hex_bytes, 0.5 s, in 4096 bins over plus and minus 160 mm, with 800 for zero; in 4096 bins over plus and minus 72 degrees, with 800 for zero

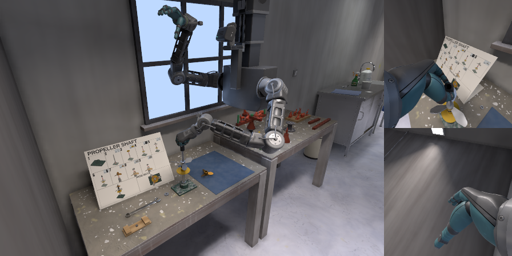R -95 -85 1048, -31 58 -76, -33 -81 -48, 96, tips 15 -12 123, 21 106 124, 4 106 125, -13 107 122. L -74 540 1092, -14 87 47, 95 0 30, 9, tips 16 -30 124, 16 -64 125, 7 -45 63, -10 -43 56. Base. Camera 851, -1 37 93, 100 3 0

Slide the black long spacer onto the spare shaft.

80080080080080080000080080080080080080080080080080080080068A7F8A8C800800800FFF800800800800800800800800800800800800800800800
